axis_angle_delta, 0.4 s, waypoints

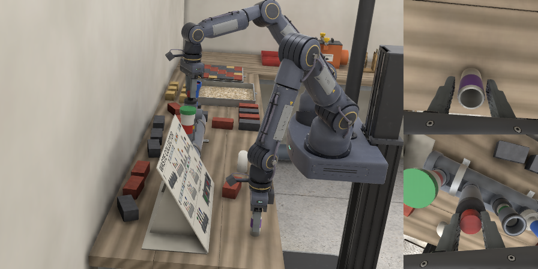R 559 -7 291, 0 0 -100, 50 -87 0, 28. L 307 455 40, 0 0 -100, 0 -100 0, 44. Base. Camera 415 1753 859, 5 -92 -38, -100 -7 5

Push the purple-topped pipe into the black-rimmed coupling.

right position: -0.1 0.0 -2.2; rotation: -0.76 0.39 -0.51 0.5; gripper: 0.1
left position: 0.0 0.0 0.0; rotation: -0.82 0.57 -0.11 0.4
base: 0.0 0.0 0.0
